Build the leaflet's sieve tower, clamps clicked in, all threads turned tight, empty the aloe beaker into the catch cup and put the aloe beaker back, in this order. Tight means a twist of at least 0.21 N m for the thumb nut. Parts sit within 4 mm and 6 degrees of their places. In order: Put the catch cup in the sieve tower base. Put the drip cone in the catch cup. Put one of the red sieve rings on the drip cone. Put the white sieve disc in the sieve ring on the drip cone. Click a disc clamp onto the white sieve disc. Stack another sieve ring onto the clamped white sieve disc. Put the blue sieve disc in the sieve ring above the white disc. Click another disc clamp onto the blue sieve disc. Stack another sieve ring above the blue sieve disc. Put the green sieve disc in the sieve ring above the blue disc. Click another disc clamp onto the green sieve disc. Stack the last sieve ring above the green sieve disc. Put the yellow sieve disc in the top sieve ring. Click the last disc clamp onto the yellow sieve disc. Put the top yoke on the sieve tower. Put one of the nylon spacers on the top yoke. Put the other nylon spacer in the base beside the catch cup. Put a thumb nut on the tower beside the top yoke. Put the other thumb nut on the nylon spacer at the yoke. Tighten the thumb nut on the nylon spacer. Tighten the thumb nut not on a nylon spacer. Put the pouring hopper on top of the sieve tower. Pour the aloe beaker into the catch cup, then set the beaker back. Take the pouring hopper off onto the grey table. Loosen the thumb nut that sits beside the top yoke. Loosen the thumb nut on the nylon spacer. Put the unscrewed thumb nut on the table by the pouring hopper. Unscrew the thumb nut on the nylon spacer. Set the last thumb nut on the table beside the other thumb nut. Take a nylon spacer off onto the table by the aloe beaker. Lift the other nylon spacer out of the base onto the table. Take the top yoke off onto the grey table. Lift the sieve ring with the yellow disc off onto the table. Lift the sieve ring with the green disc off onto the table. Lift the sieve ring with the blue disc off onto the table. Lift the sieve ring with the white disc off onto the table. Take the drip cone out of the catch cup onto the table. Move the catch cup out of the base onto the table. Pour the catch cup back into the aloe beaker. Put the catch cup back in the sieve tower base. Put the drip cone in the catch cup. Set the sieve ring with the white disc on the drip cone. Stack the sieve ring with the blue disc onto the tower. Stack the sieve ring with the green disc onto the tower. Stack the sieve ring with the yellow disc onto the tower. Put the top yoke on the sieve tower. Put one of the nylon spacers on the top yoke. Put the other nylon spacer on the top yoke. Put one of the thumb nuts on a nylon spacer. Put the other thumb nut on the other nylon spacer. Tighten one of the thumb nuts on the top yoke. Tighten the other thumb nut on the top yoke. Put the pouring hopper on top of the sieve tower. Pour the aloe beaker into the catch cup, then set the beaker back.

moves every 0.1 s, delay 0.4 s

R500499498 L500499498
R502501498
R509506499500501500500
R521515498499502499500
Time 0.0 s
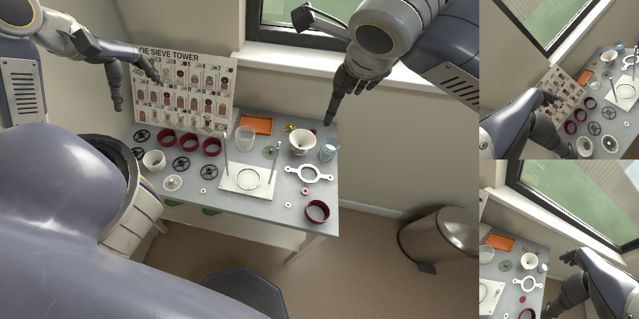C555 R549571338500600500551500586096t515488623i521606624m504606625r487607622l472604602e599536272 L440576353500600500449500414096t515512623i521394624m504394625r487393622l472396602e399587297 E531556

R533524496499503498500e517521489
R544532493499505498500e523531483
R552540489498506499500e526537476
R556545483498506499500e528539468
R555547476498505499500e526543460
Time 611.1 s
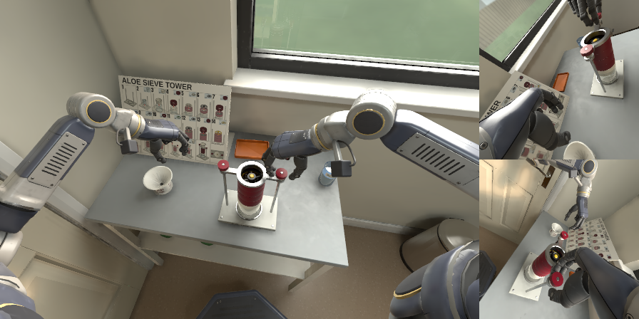C551 R525606328500600500406500533029t515524625i524568626m506569625r490540566l479539560e616567283 L449616350500600500419500442045t514483625i524423626m506423625r490460566l478461559e389589275 E495552

R500500499500501500500t504538483i497482493m499485492r500500497l501500497
R500499499500507500500t505543478i497479492m499482491
R500499499500513500500t506543477i497478491m499481491r500500497
R500499500500516500500t509546474i497476490m499479490r500500497l500500498
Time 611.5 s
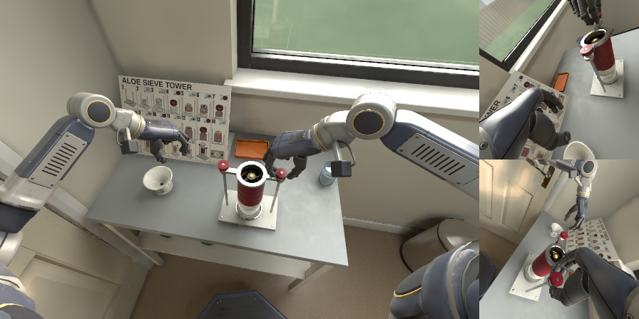C551 R525606328500600500406500533026t515526624i524568625m506567625r490540566l478540560e616567283 L449616350500600500419500442045t514483625i524423626m506423625r490460566l478461559e389589275 E495552

R499498500500515500500t510545474l500500498
R499498500501509500500t511543475m501481490r500500497l500501498
R499499500501504500500t512540478i497478492m502483492r500500497l501501498
Rt512537481i497480493m502484493l500501498
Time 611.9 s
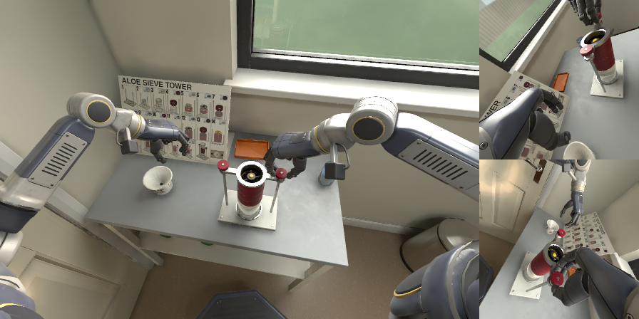C551 R525606328500600500411500545020t512531623i523566625m505565624r490540563l479540556e617567282 L449616350500600500419500442045t514483625i524423626m506423625r490460566l478461559e389589275 E495552

R499498500t512535483i497482493m501485493r500501497l500501498
R499498499500501500500t511531486i496484494m500487494l500500498
R499499499500506500500t511529488i496485495m499488495l500501498e499495502
R499499499500511500500t511527489i496486495m499489495r500501499
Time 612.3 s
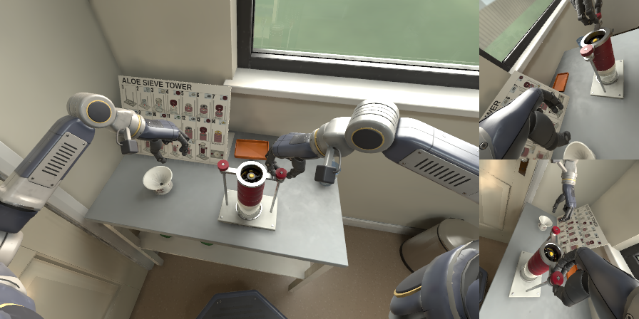C551 R525606328500600500416500555019t510531623i525565625m505565624r490540559l479541554e617566282 L449616350500600500419500442045t514483625i524423626m506423625r490460566l478461559e388589275 E495552

R499499499500514500500
R500499500500513500500t510529488i497485495m500487495r499502499 L500500499
R500499501500509500500t510533484i497483494m500484493
Rt511538481i496481493m500482492
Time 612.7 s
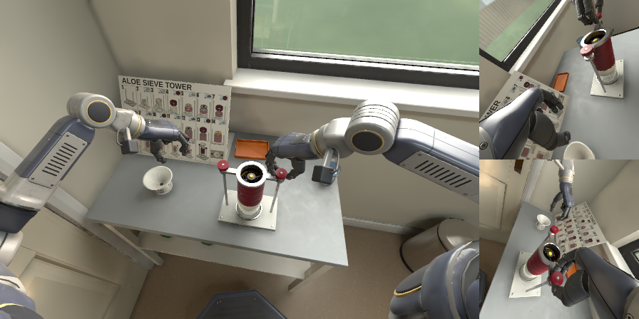C551 R525606328500600500420500560020t513530623i525566625m506566624r490541557l478541551e617565281 L449616350500600500419500442045t514483625i524423626m506423625r490460566l478461559e389589275 E495552

Ri496481493
Rt513538481
hold
R501499501500506499500e498494505
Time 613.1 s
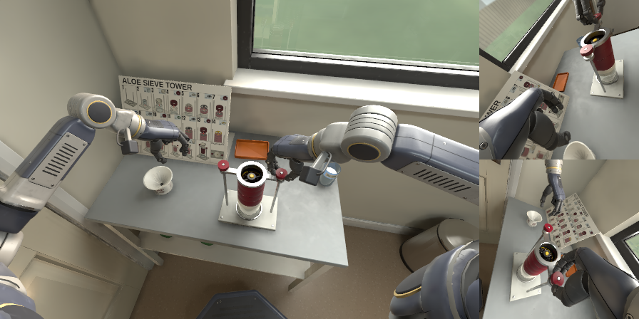C551 R525606328500600499429500571020t512530623i525564624m506567624r490543556l478542551e617564283 L450616350500600500419500442045t514483625i524423626m506423625r490460566l478461559e389589275 E495552

R501499501500512499500t513537482i497482493
R501499501501515500500t513536483i497483494m498483493
R501499500501514500500
R501499501500510500500t516535484i496484494m498484493
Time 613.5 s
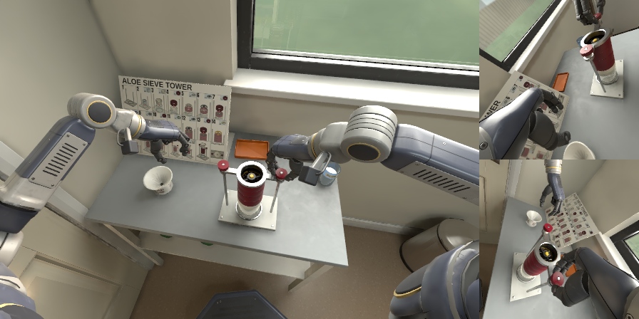C551 R525606328500600499430500571020t512530623i524565625m507567624r490543556l478542551e617564283 L450616350500600500419500442045t514483625i524423626m506423625r490460566l478461559e389589275 E495552

Rt518533485i496485495
hold
Rt519532485i497486495m500484493
R502499501500503499500m500485493
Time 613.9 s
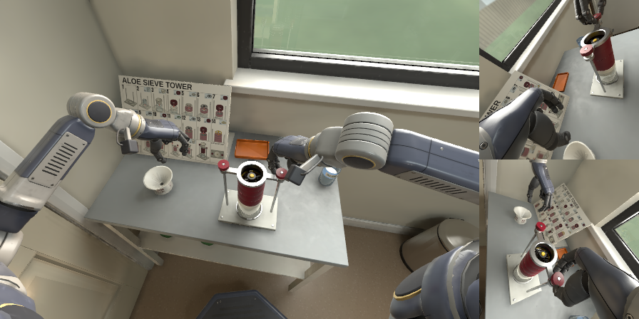C551 R525606328500600500444500583020t509531623i525564624m506567624r490543556l478542551e616562285 L450616350500600500419500442045t514483625i524423626m506423625r490460566l478461559e389589275 E495552

R502499501500508499500t520532485
R502499501500513500500
R502499501500515500500
R503499502501515499500t515531486i496486495m499483493e493495513
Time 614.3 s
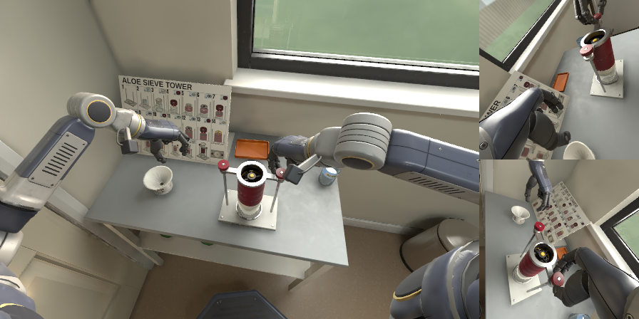C551 R525606328500600500445500583020t510530623i524564625m506567624r490543556l478542551e616562286 L450616350500600500419500442045t514483625i524423626m506423625r490460566l478461559e389589275 E495552

R505499501500510498500t493523488
R507499498t490506498i498490496m500487495
Rt490507498i499487496m499486495
Rt491505500i500488497m499487496
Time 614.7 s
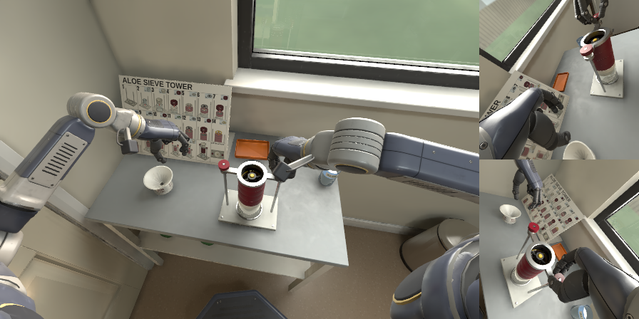C551 R524606328499600500459500591000t530549616i523560623m506566624r490543556l478542551e615562289 L450616350500600500419500442045t514483625i524423626m506423625r490460566l478461559e389589275 E495552

R507499497500501499500t490501501i500490497m499489496
Rt490503500i499488496m500487495 Lt501503501i500496501m500498501r500500501
Lt500512501i499487501m499491501r500502512l501502506
Lt500522500i498477500m499480501r499491538l501500526
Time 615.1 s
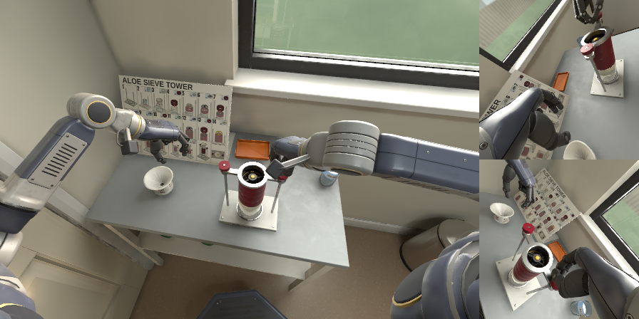C551 R524606328499600500464500593000t528555615i522560624m506562624r490543556l478542551e613561291 L450616350500600500419500442045t514483625i524423626m506423625r490460566l478461559e390589274 E495552

Rt490504499i499487496m499487495 Lt500525498i498477498m498475500r496456553l497477546
Lt501518497i498484497m498479499r498432541l492441539
Rm499486494 Lr499450519l492437517
Rt490505497m499485494 Lt500503499r501474501l495460499
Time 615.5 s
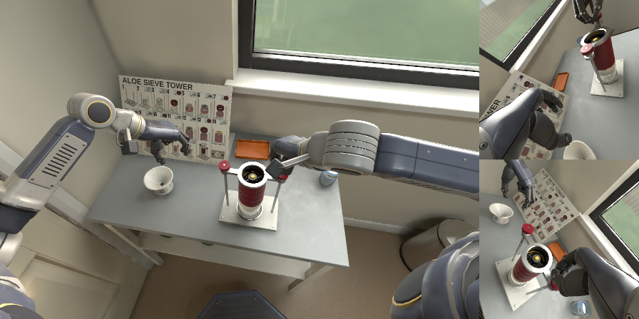C551 R524606328499600500464500593000t529554616i523559625m507562625r490543556l478542551e613561291 L450616350500600500419500442058t515490626i523415627m506418626r490462573l479462563e390589274 E495552

Lr500490498l500485495
hold
Rt489499500i498491497m499489495 Ll501496498e506508501
Rt488495503i499493498m499492497 Lr500498500e515520502
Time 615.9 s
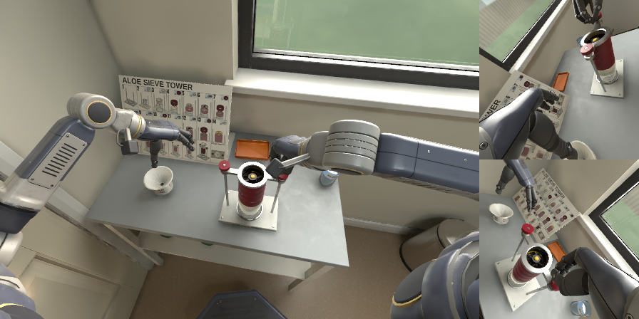C551 R524605328499600500464499593000t529554617i524559625m507562625r490543556l478542551e613561291 L450616350500600500419500442096t515511623i521395624m504394626r488402623l472406607e390589274 E495552

Rt488491505i499495499m499493498 Le521526503
R508501495t488489506m500495498 Le523525504
Rt487488506i500496499m500495498 Le524523504
Rt487486506i500497499m500496498r500500502l501499502 Le525521504
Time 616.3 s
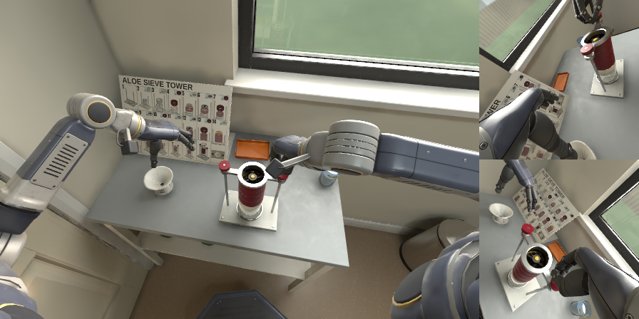C551 R524606328499600500464499593000t529554616i523559625m507561626r490543556l478542551e614561291 L450617350500600500419500442096t515512623i521394624m504394625r487394621l472397603e391591274 E495552

Rt487485506r500499503 Le525519505
Ri500497499m499497499r500499504l501499503 Le519513504
Rt487484507i500497499r500499503l500499503
Rr500499503l500499503
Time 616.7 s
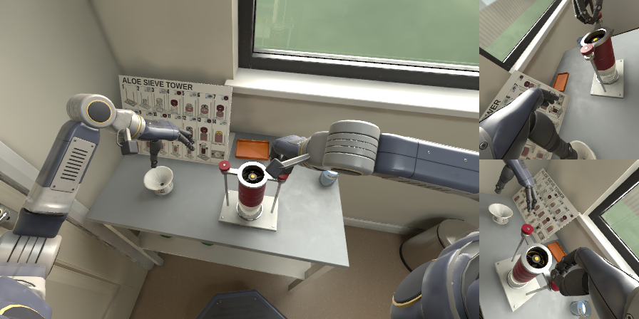C551 R524605328499600500464499593000t529554617i523560626m507562626r490543556l478542551e613561291 L450616350501600500419501442096t515512623i521394624m504394625r487393622l472396602e400602275 E495552

Rt487483507r500499503
Rm500497499l501499502
Rr500500502
hold
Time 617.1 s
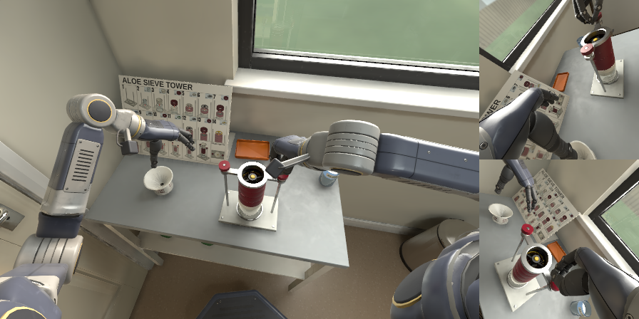C551 R524605328499600500465499594000t529554617i524560626m506563626r490541560l478540555e613561291 L450617350500600500419500442096t515512623i521394624m504394625r487393622l472396602e408607276 E495552

Ri500498500l500500501
Rr500500501
hold
Ri500497499
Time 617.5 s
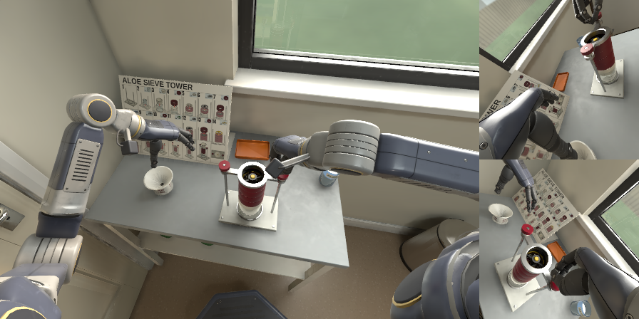C551 R524605328499600500465499594000t529554618i524561626m506563626r490541563l479539557e613561291 L450616350500600500419500442096t515512623i521394624m504394625r487393622l472396602e408607276 E495552

hold
hold
hold
hold
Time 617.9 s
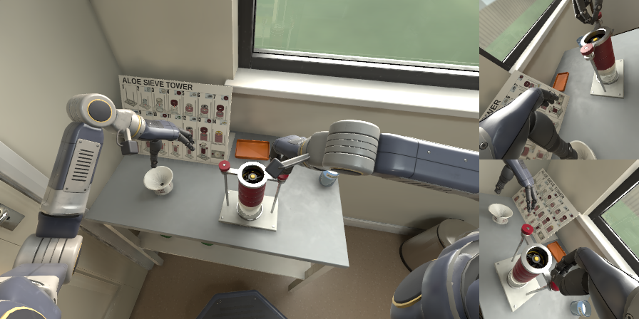C551 R524605328499600500465499594000t529554618i524561626m506563626r490541564l478539558e613561291 L450616350500600500419500442096t515512623i521394624m504394625r487393622l472396602e408607276 E495552

hold
hold
hold
hold
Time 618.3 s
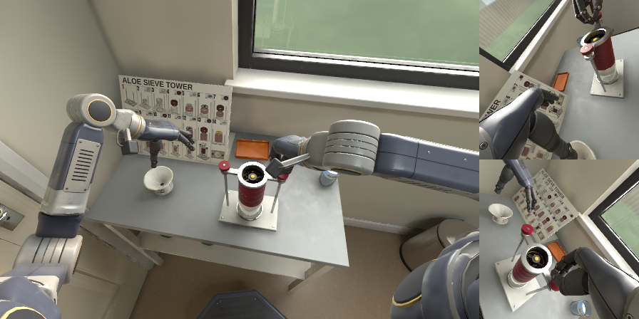C551 R524605328499600500465499594000t529554618i524561626m506563626r490541564l478539558e613561291 L450616350500600500419500442096t515512623i521394624m504394625r487393622l472396602e408607276 E495552

hold
hold
hold
hold
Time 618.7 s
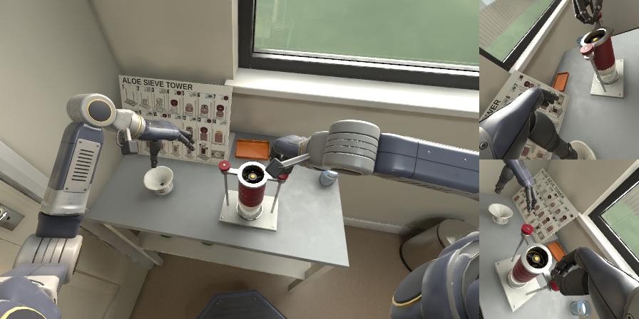C551 R524605328499600500465499594000t529554618i524561626m506563626r490541564l478539558e613561291 L450616350500600500419500442096t515512623i521394624m504394625r487393622l472396602e408607276 E495552

hold
hold
hold
Rt490481507i500498499 L499503498500497500500
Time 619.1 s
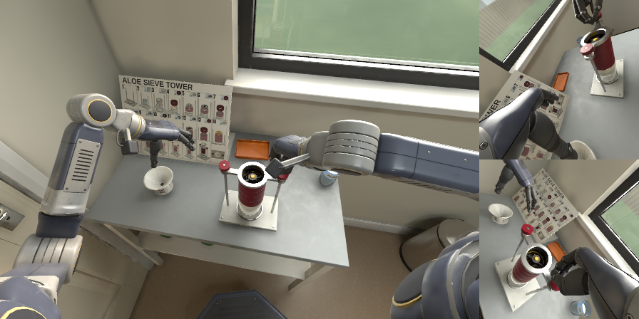C551 R524605328499600500465499594000t529554618i524561626m506563626r490541564l478539558e613561291 L450616350500600500419500442096t515512623i521394624m504394625r487393622l472396602e408607276 E495552

R508501495t488471509i500508502m500507501r500500501l501500501 L495509498500494500500
Rt487456509i501527502m500526501 L489518498500491501500
R507500495t487442507i502536500m500533500r500500502l500500502 L483526499500487501500
R508498495t486438505i499532497m500532498l500500501 L479531499500484500500
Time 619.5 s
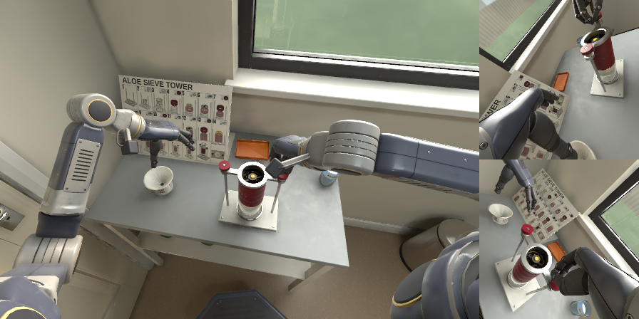C551 R524605328499600500465499594000t529554618i524561626m506563626r490541564l478539558e613561291 L450617350500600500419500441096t515512623i521394624m504394625r487393622l472396602e408607276 E495552

R508496497t485446495 L478534499500483500500
R502488500t495482496 L477534500500484501500
R501483502500500500500t499498499 L478531500500486501500
R510489505500502503500t501505502 L483523500500489500500
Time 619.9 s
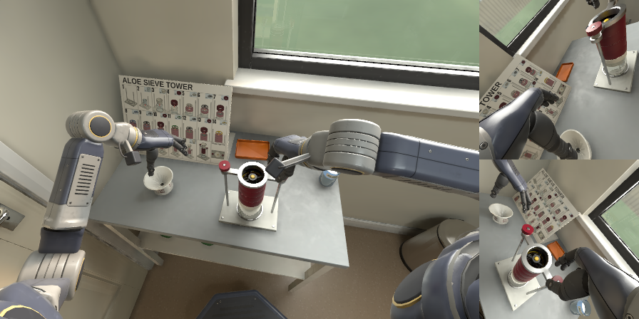C551 R525605327500600500465500594058t522517627i525590628m506590627r490541565l479539559e613561291 L443626350500600500430500429096t515512623i521394624m504394625r487393622l472396602e409612270 E495552

R524500509499505507500t501504502e519514464 L489513499501493500500
R538511514499507512500e522528444 L496505498
R547518518499508514500e518536435
R551522520499510515500e509537436
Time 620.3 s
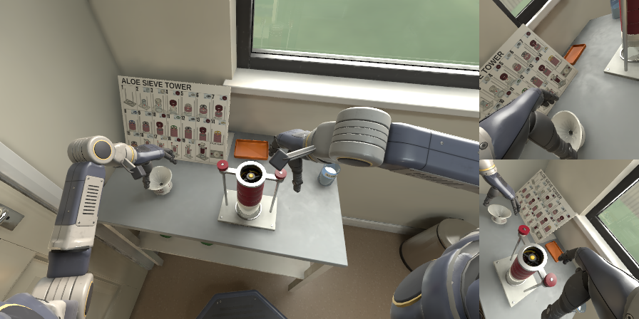C551 R526600328499600500465500594096t514489623i523602625m506602625r490541566l479539560e613558291 L433640350500600500448500415096t515512623i521394624m504394625r487393622l472396602e413619260 E495552

R550524521499510516500e501534444
R548525520499510516500e495531456 L499500500
R547527520499510515500e491528468
R546529520499510515500e488528479
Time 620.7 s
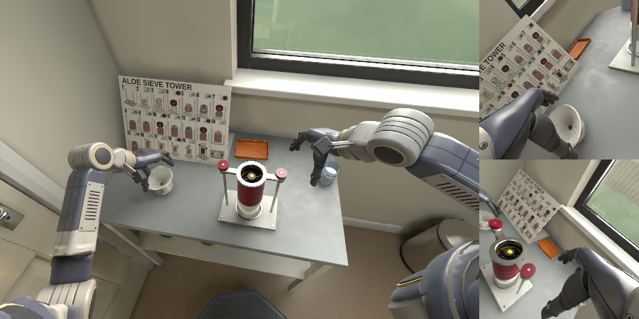C551 R542605336481598499476497597096t515491624i523602625m506602625r490541566l479539560e621569270 L431642350500600501451500413096t515512623i521394624m504394625r487393622l472396602e415621258 E495552

R545532519499510515500e487527488
R542535519499510515500 L500500499
R540536519499510515500
R538536518499510514500
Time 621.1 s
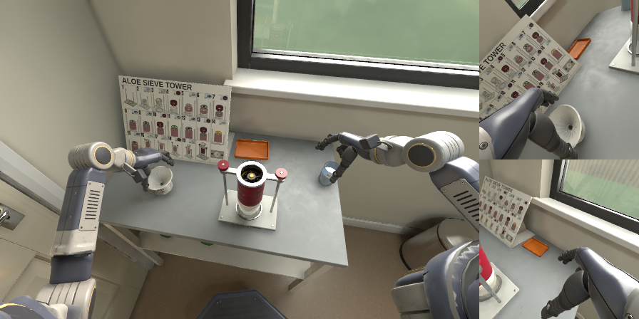C551 R562617345458591501492495600096t515491624i523602625m506602625r490541566l479539560e620583249 L431643351500600500451500413096t515512623i521394624m504394625r487393622l472396602e415621258 E495552

R535534517499509513500
R526526512499506509500
R516517507499503504500
R507507503500502501500
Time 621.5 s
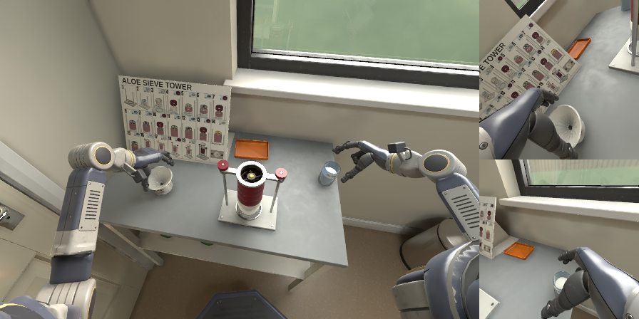C551 R580632354438578507508498600096t515491624i523602625m506602625r490541566l479539560e613595246 L431643351500600500451500413096t515512623i521394624m504394625r487393622l472396602e415621258 E495552

R502501500
R500499499
hold
hold
